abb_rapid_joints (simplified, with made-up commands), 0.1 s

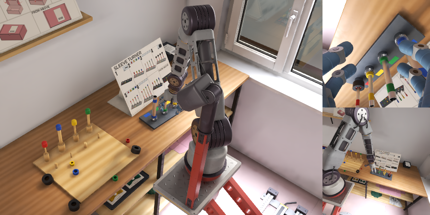R joints 33 31 135 -47 1 -18, 621 -244 158, 20 -14 -97, 84 54 9, 62, tips 18 -39 147, 18 39 146, -18 39 147, -18 -39 147. Torso joints 475. Base. Camera -217 962 1425, 45 -61 -65, -77 -64 6
MoveAbsJ [33.0,31.2,134.6,-46.9,0.7,-18.2], v10, fine, tool0;
g_MoveTo 61.8;
Set_thumb [18.2,-38.9,146.7];
Set_index [18.4,38.9,146.5];
Set_middle [-18.4,39.4,146.5];
Set_ring [-18.4,-39.0,146.7];
Set_torso [475.0];
Set_base [0.0,0.0,0.0];

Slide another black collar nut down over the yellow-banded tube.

MoveAbsJ [24.3,31.5,135.1,-59.9,7.5,9.9], v600, fine, tool0;
g_MoveTo 62.3;
Set_thumb [18.2,-39.1,146.7];
Set_index [18.4,39.2,146.5];
Set_middle [-18.4,39.8,146.5];
Set_base [0.0,-0.1,0.0];
